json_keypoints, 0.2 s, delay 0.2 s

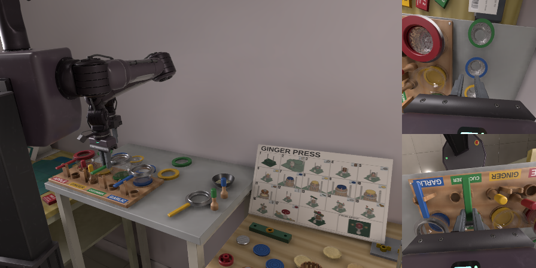R 304 -64 104, 0 0 -100, 31 95 0, 15. L 536 35 114, 0 -1 -100, 95 -30 0, 24. Base. Camera -748 -776 636, 91 26 -33, 25 -97 -7
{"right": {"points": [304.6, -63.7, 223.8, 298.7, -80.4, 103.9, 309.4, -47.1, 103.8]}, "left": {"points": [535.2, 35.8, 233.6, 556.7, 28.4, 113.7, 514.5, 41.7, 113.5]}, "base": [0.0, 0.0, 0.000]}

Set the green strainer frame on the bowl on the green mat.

{"right": {"points": [304.2, -65.0, 220.9, 300.1, -77.6, 100.9, 308.1, -52.7, 100.8]}, "left": {"points": [535.4, 35.3, 233.5, 556.8, 28.1, 113.5, 514.5, 41.4, 113.4]}, "base": [0.1, 0.0, 0.000]}
